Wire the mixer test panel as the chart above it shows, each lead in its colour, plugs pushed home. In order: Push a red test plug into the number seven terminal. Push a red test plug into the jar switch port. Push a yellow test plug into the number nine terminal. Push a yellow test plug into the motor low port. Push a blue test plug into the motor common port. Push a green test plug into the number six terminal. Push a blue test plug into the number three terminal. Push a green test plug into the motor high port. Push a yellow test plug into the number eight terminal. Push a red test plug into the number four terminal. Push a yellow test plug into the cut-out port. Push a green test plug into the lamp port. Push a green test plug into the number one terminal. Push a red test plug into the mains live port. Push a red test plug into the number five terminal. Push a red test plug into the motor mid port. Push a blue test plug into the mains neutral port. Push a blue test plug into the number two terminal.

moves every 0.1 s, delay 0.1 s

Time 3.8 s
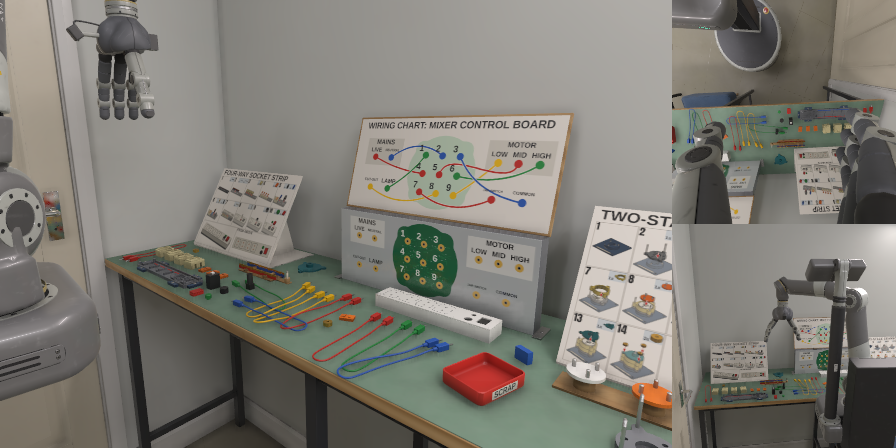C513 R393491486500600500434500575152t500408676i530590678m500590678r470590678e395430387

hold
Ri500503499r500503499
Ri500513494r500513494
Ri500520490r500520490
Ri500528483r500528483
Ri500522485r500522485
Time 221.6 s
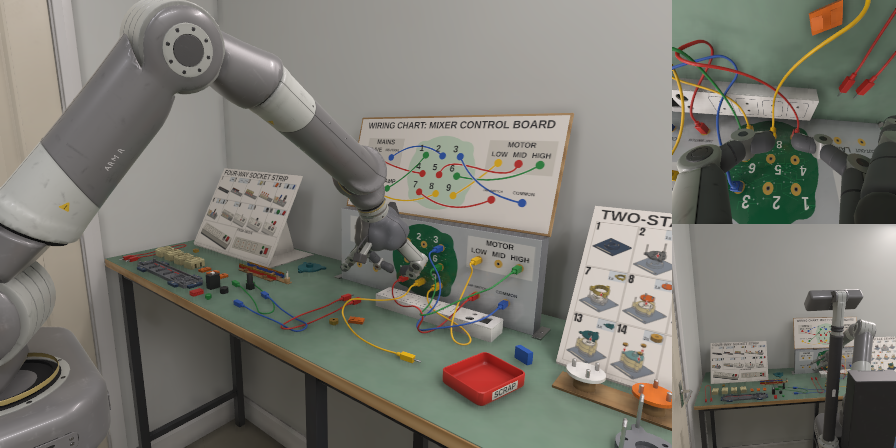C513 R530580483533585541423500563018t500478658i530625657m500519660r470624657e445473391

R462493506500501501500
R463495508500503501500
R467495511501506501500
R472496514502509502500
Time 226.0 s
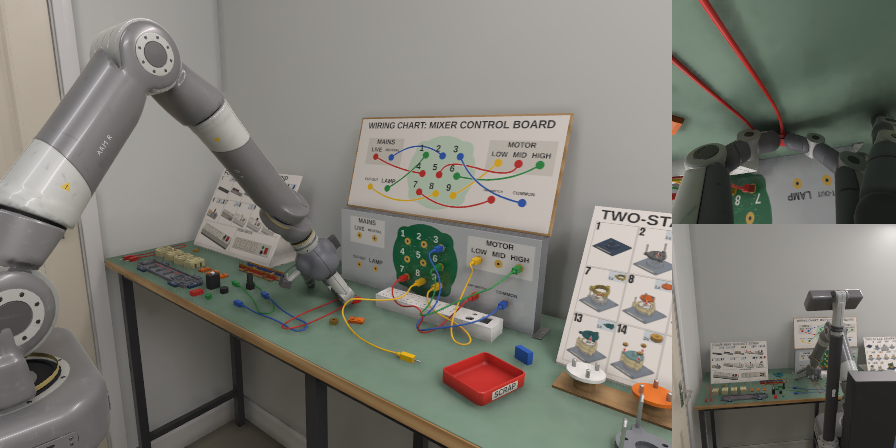C513 R503602500544583534452489587004t500483659i530614665m500510660r470608669e426476422

R500498500i500492505r500492505
R500493499t500516490i500492505r500492505
R500486501499498500500i500492505m500478485r500492504
R499479503500496500500i500492505
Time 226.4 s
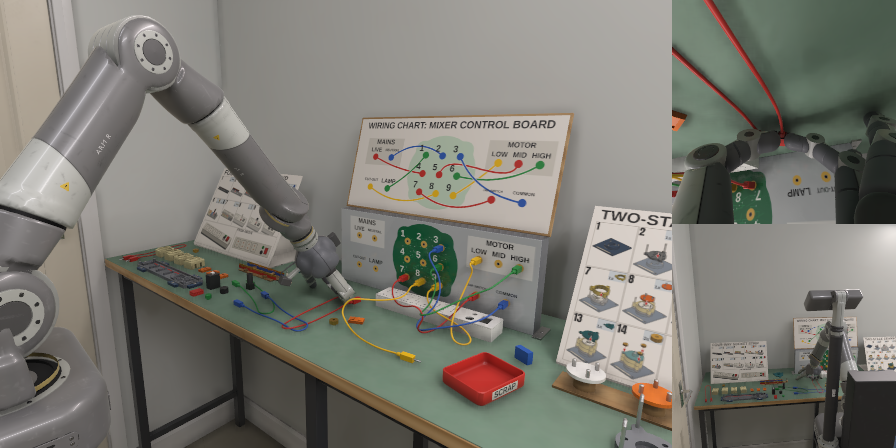C513 R502599500543583534451490587004t500483659i530606670m500510660r470599674e426475419

R498472507500493500500i500492505
R496468512500491500500i500492504r500497501
R496465519500489500500
R495466525500488500500
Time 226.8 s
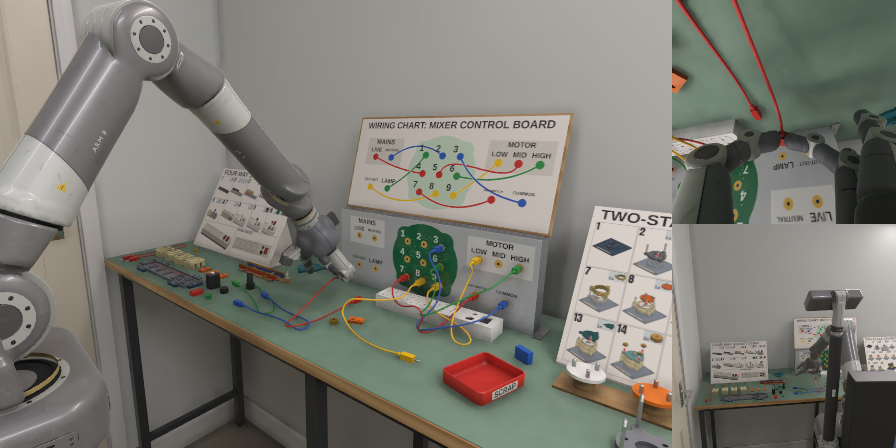C513 R500583507538583541438490578004t500483659i530596676m500510660r470594676e430471410

R495469526500489500500i500498501
R495475525500490501500
R496480521501492501500
R498485516501494500500
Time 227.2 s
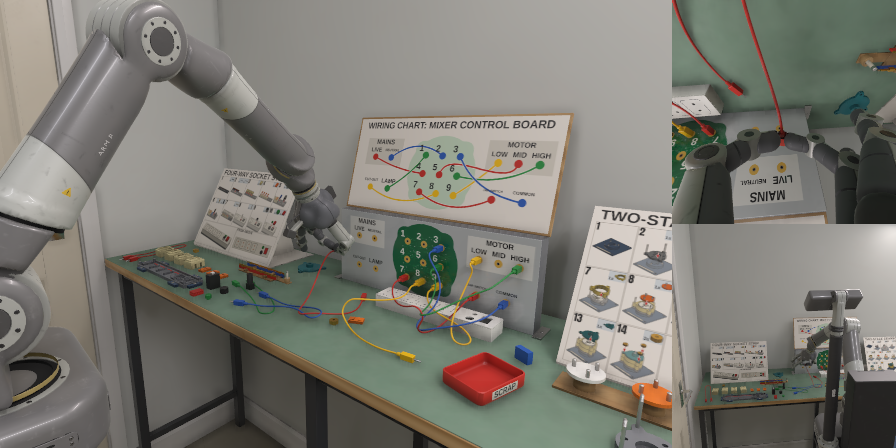C513 R498573517532583545428490569004t500483659i530595676m500510660r470594676e434472407

R499491509
hold
hold
R500500500
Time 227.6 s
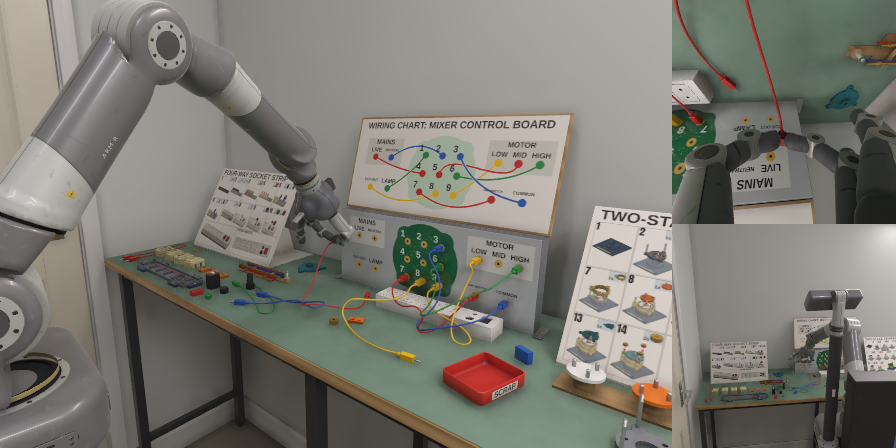C513 R498571519531583546427490568004t500483659i530595677m500510660r470594676e435473407

hold
Ri500502499r500501500
R500500500500499500500i500513493r500513493
Rr500513493
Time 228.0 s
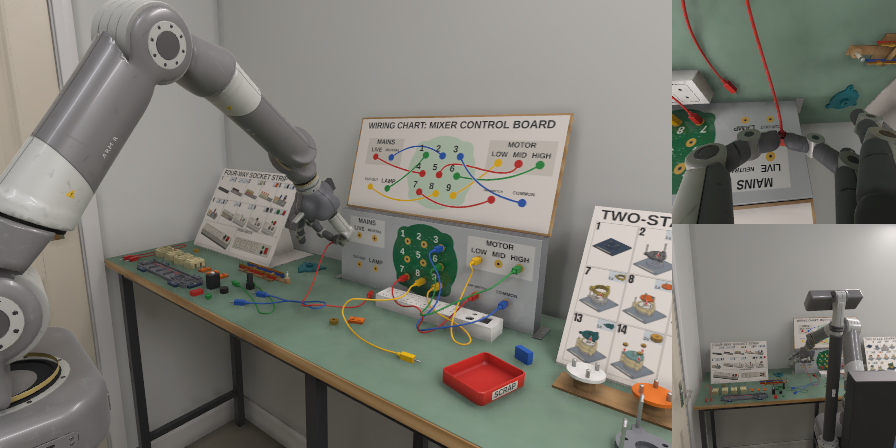C513 R498571519531583546427490567004t500483659i530598675m500510660r470597675e435473407

Ri500513492r500513492
Ri500513492r500513492
Ri500513491r500513491
Ri500512491r500511492
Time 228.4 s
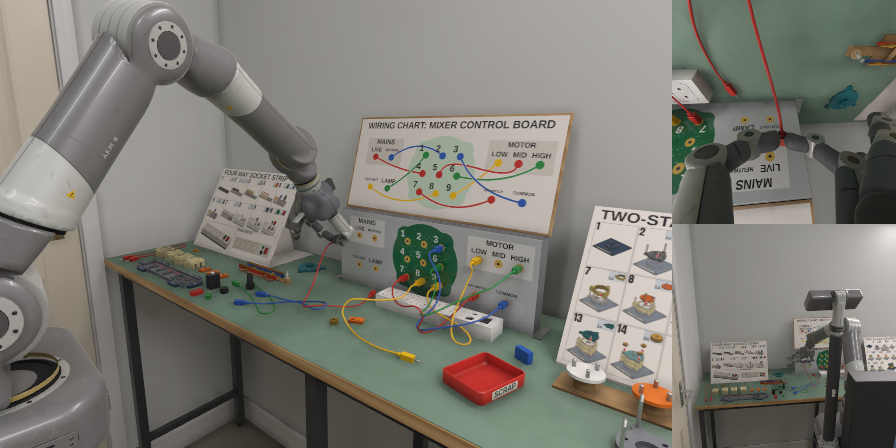C513 R498571519531583546427490567004t500483659i530617664m500510660r470615664e435473407

Ri500505496r500509492
Ri500505496
hold
hold
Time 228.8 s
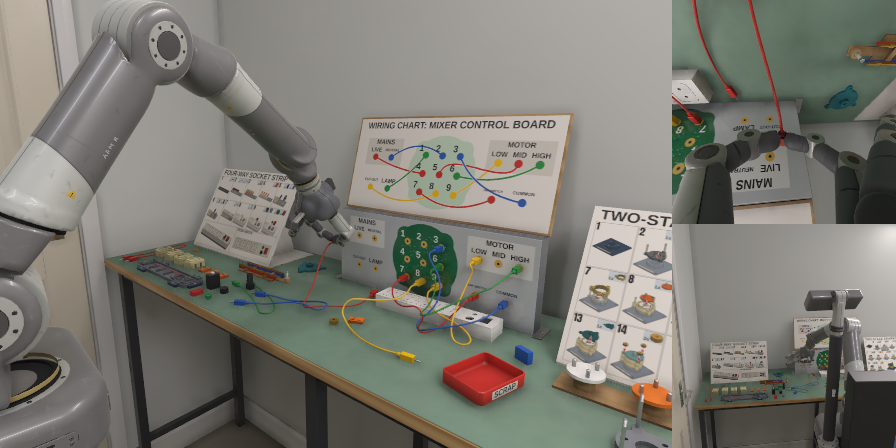C513 R498571519531583546427490567004t500483659i530622659m500510660r470624657e435473407

hold
hold
hold
R506498492
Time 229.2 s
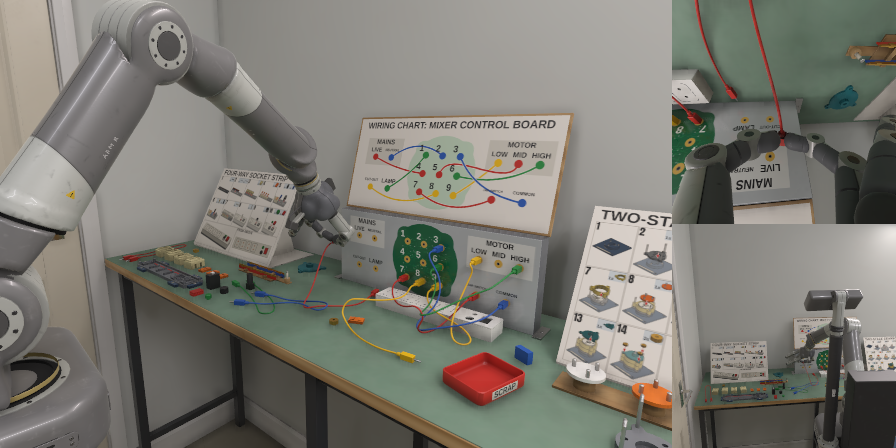C513 R498571519531583546427490567004t500483659i530622659m500510660r470624657e435473407

R514495482499500500500
R520492474499499499500
R524490469499499499500
R528489465499499499500
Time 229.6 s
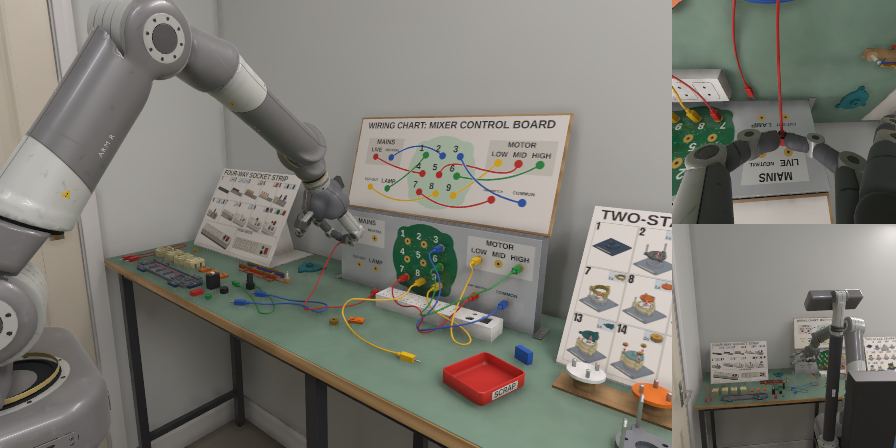C513 R506568508531583545426492567004t500483659i530622659m500510660r470624657e437471400

R530489463498498499500
R530490462
R529491465499499499500
R529504473499499499500
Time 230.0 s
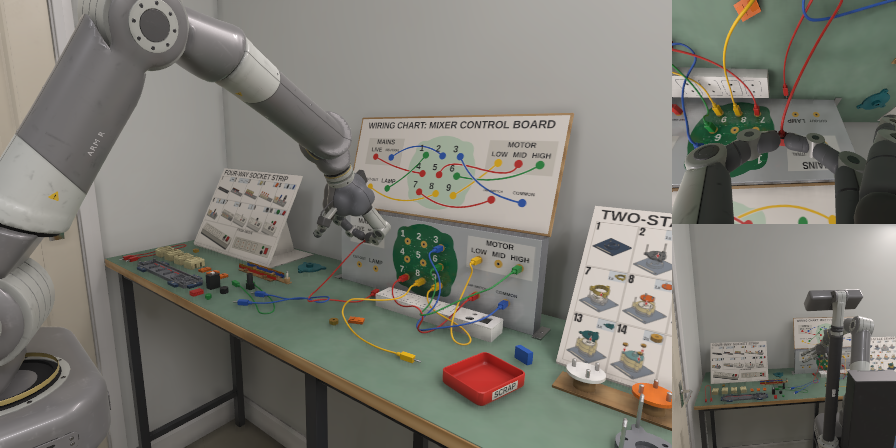C513 R519564492532584545424494565004t500483659i530622659m500510660r470624657e440469390

R529518484499499499500
R524530500
R517533511
R514524515
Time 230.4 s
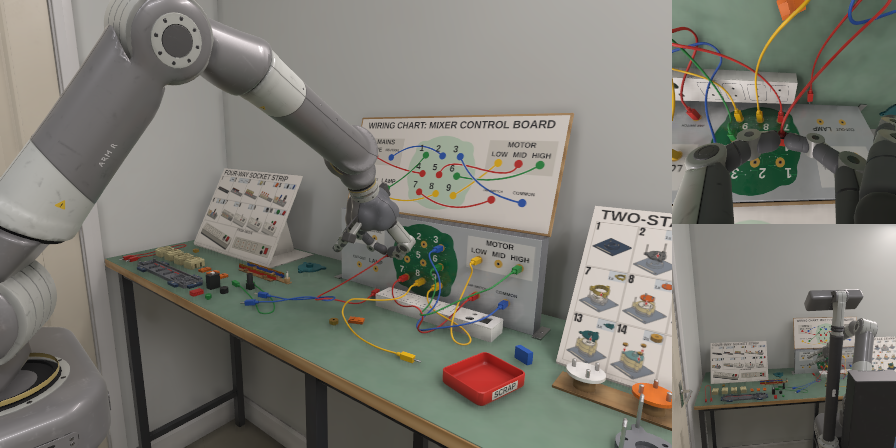C513 R530575490532584544424495564004t500483659i530622659m500510660r470624657e449476392

R512513514
R507505507
R501501503
hold
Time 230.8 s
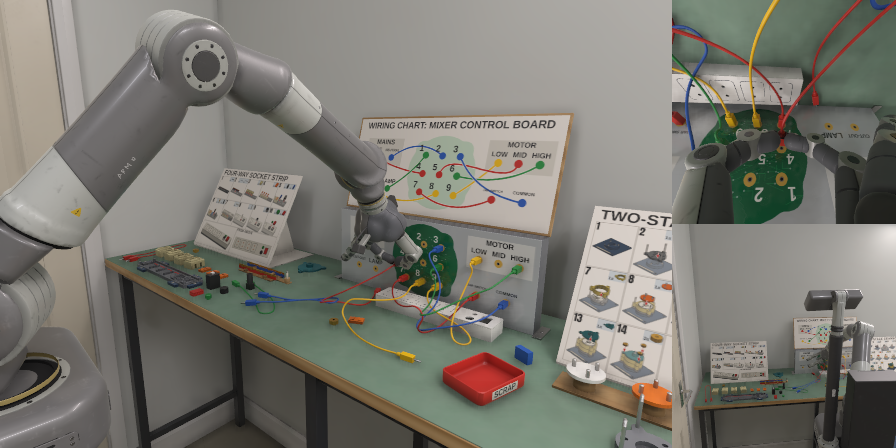C513 R533579494532584544424495564004t500483659i530622659m500510660r470624657e453480395

hold
R501500501499500500500
R502500502498499501500
R502500503498499501500
